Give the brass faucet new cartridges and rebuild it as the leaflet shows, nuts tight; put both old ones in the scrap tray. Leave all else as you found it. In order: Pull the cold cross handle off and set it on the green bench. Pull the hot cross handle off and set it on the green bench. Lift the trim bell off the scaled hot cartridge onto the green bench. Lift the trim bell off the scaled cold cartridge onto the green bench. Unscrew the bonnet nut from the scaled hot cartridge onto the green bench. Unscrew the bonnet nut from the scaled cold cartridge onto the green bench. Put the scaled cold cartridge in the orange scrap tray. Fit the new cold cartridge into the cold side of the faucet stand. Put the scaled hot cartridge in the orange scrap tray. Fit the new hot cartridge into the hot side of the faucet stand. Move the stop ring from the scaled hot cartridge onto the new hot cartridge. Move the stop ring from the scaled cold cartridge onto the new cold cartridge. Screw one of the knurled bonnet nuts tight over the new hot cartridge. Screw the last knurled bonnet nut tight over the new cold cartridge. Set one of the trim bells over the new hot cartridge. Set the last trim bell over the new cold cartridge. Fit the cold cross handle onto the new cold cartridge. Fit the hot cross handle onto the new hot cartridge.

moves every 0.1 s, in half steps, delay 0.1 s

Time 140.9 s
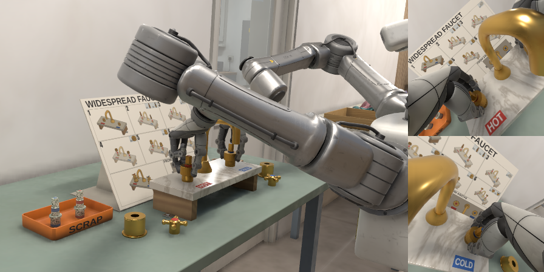C512 R524579570500600499449501586032t514526634i526573636m507573634r489544564e601502602 L494579528499600498551499414032t515473634i525425635m507425636r489456564e481512425

R501498498503592499500t501512498i499493499m500497499r500500499 L498498499503590497500t501488498i499505499m500507498r500500499
R501496498503554499500t500503500i500499500m500499500r500499501 L498498499505552497500t500498500i500501500m500502500r500501501
R501496498503506499500t500500499i500501500m500501500r500499502 L500498500503504499500t500501500i500499500m500500499r500501502
R501498498501454498500t500500499 L504498499501452498500m500499500e511462518
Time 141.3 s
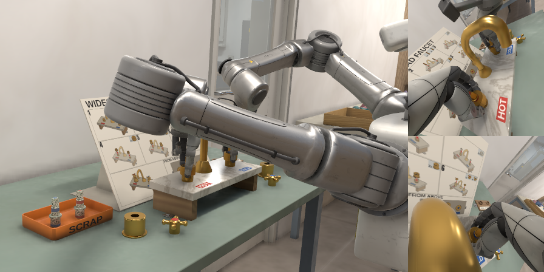C512 R524579569499600500486500599034t514524634i526574636m507575635r489544564e591501596 L494579528500600500514500401034t514474635i526424635m507425636r489457564e479519419

R503498499501416498500t500500499i500501500m500501500 L504500499499416497500t500501500
R504498499500396500500t500499501i500501500e585512555 L504496501500396500500t500501500i499500500m500499500
R506498500499388502500t500497501i500503500m500502500 L504496501499386502500t499504500i500497500m500497500
R504500501497384501500m500502499 L501496503499382502500i500497500m500496500
